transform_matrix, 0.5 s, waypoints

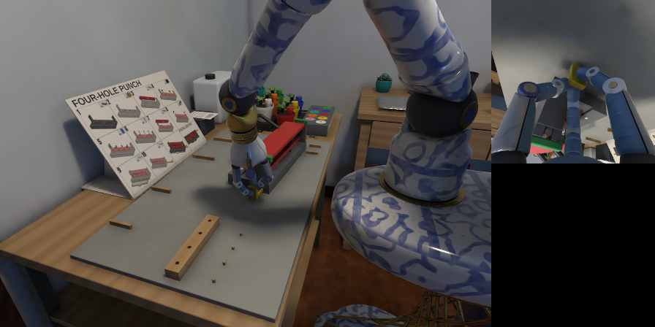R 426 11 55, -5 -25 -97, 99 -12 -2, 7, tips 0 -12 144, 23 1 149, -1 1 142. Base. Camera 210 643 453, 31 -84 -45, -94 -34 -3
matrix: 0.116 0.992 -0.046 0.426 0.960 -0.124 -0.252 0.011 -0.256 -0.015 -0.967 0.055; gripper: 0.007; thumb: 0.000 -0.012 0.144; index: 0.023 0.001 0.149; middle: -0.001 0.001 0.142
base: 0.000 0.000 0.000

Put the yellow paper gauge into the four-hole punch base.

matrix: 0.117 0.992 -0.047 0.428 0.965 -0.124 -0.231 0.030 -0.235 -0.018 -0.972 0.131; gripper: 0.051; thumb: 0.000 -0.033 0.146; index: 0.029 0.017 0.146; middle: -0.029 0.017 0.146
